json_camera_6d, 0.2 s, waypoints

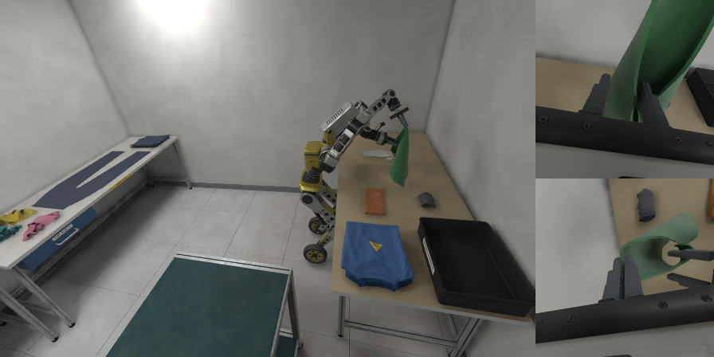R 843 -325 1528, 51 86 3, -76 44 48, 3. L 842 -232 1634, 91 37 -17, -36 54 -76, 40. Base. Camera 1913, -13 -83 -54
{"right": {"position": [0.843, -0.325, 1.528], "rotation": [-0.399, 0.262, -0.879, -0.763, 0.436, 0.477], "gripper": 0.003}, "left": {"position": [0.842, -0.232, 1.634], "rotation": [0.191, -0.751, -0.632, -0.364, 0.544, -0.756], "gripper": 0.040}, "base": [0.000, 0.000, 0.000]}

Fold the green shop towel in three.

{"right": {"position": [0.843, -0.326, 1.528], "rotation": [-0.399, 0.264, -0.878, -0.761, 0.439, 0.478], "gripper": 0.002}, "left": {"position": [0.842, -0.232, 1.635], "rotation": [0.193, -0.749, -0.634, -0.369, 0.543, -0.754], "gripper": 0.040}, "base": [0.001, 0.000, 0.000]}
